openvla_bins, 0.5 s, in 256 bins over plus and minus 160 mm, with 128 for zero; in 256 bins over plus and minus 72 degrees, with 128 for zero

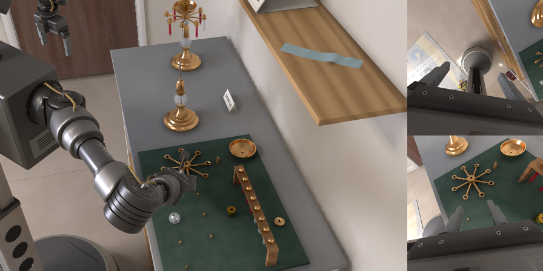R -73 144 1612, 7 3 100, 99 8 -7, 55. L -514 -311 1732, -1 74 68, 82 39 -41, 110. Base. Camera 1312, 1 -74 -68

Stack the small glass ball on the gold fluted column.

111 202 77 128 128 128 127 128 128 128 128 128 128 255 128 128 128
